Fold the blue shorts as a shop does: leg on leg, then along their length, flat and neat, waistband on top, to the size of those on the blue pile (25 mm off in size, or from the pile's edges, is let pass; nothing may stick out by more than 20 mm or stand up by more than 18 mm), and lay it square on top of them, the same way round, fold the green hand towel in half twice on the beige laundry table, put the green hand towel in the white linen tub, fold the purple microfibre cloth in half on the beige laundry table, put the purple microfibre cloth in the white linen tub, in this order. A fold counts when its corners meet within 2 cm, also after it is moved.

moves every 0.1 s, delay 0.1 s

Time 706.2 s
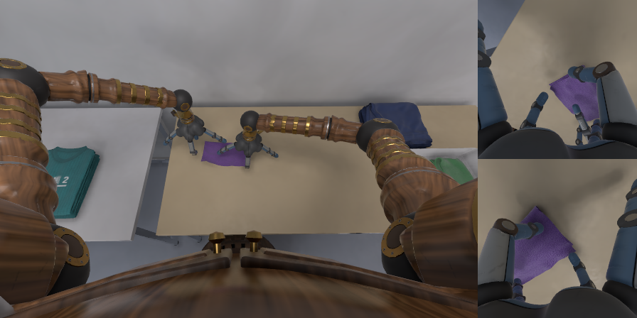C562 R513718370500600501492501400081t500450679i646500657m500550679r354500657e605619329 L447704380500600494497506600066t500542679i646500657m500457679r354500658e376574336

hold
hold
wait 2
L501500499
hold
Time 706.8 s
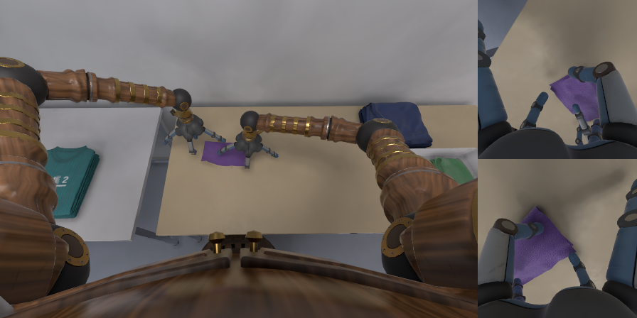C562 R513718370500600501492501400081t500450679i646500657m500550679r354500657e605619329 L446704381500600494497506600066t500542679i646500657m500457679r354500658e376573336

L501499499
hold
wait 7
R500501499501500500500
R500503499502500500500
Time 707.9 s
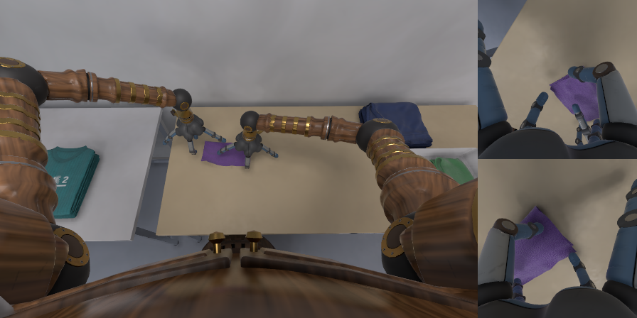C562 R513718370500600501492501400081t500450679i646500657m500550679r354500657e605619329 L446704381500600494497506600066t500542679i646500657m500457679r354500658e376573336

R500504498502500500500
R501503498
R501502499
hold
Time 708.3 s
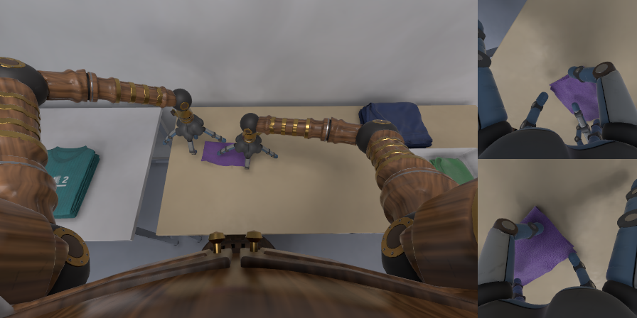C562 R512719370500600503492503400080t500450679i646500657m500550679r354500657e605620329 L446704381500600494497506600066t500542679i646500657m500457679r354500658e376573336

Rt500505499i499500501m500493499r502500502
R501501501t500511497i495500504m500486496r506500505
R501501502t500515495i491500507m500479493r508500506
R501500502t500513496i492500506m500482494r508500506
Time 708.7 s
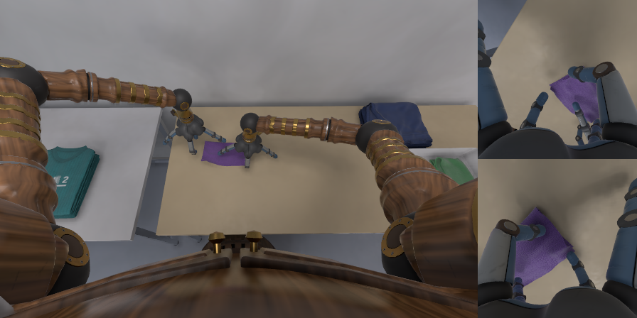C562 R513720370500600503492503400063t500458677i642500661m500540676r358500661e605620329 L447704381500600494497506600066t500542679i646500657m500457679r354500658e376573336

R501499501501499500500t500509498i492500506m500488497r508500506
R501499501t500493504i508500494m500512506r492500494
R501499501500499500500t500490505r491500493
R500499501m500513505r491500493
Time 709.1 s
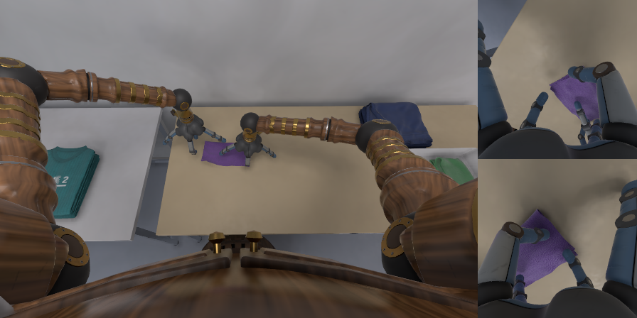C562 R513720371500600503493503400051t500463677i641500662m500534676r359500662e605620329 L446704381500600494497506600066t500542679i646500657m500457679r354500658e376573336

Rm500508503
R501500500i502500498m500507503
Rm500507503
Rm500508503
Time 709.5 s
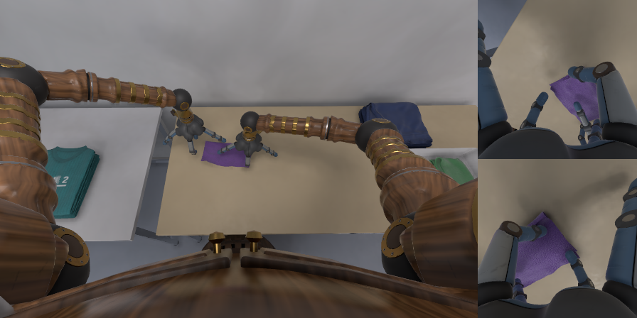C562 R513719372500600503494503400062t500458679i644500659m500539678r354500657e605619329 L447704381500600494497506600066t500542679i646500657m500457679r354500658e376573336

R500501499500500500500i503500497m500508503
R500500499497500500500m500508503
R501499499495500500500t500498500m500510503
R501499499496500500500m500509502
